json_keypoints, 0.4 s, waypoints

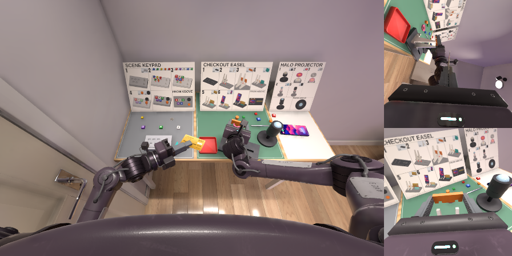R 576 -230 158, 86 -34 -38, -37 -93 0, 73. L 407 14 253, 50 -86 -9, 17 0 98, 0. Base. Head 0 54. Camera 128 1 753, 58 0 -81, 0 -100 0
{"right": {"points": [472.7, -189.1, 203.6, 592.9, -187.3, 157.8, 558.3, -273.4, 157.5]}, "left": {"points": [347.0, 117.5, 264.0, 409.0, 14.4, 263.3, 405.5, 14.3, 243.6]}, "base": [0.0, 0.0, 0.000], "head": [0.002, 0.948]}

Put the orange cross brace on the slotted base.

{"right": {"points": [462.5, -185.5, 132.0, 581.1, -187.9, 86.7, 550.2, -265.1, 86.1]}, "left": {"points": [346.0, 116.8, 264.4, 408.0, 13.6, 263.9, 404.5, 13.6, 243.8]}, "base": [0.0, -0.1, 0.000]}
